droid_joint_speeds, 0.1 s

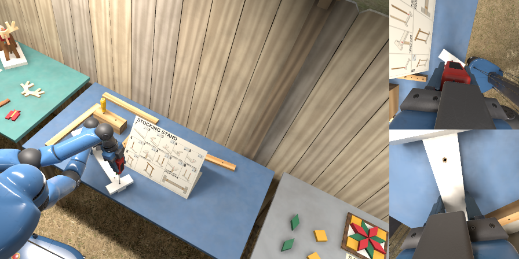R joints -8 33 67 0 -101 -45, 625 -138 14, 0 0 -100, 80 -60 0, 49. L joints -52 61 51 13 -100 -46, 461 -357 219, -6 -29 -96, -98 20 0, 46. Torso joints 611. Base. Camera -281 -731 1544, 63 6 -77, 26 -95 15

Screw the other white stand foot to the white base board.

[0.00, 0.00, 0.00, 0.00, 0.00, 0.00, 0.59, 0.00, -0.03, -0.05, 0.00, 0.07, -0.02, 0.61, 0.000, 0.000, 0.000, 0.00]
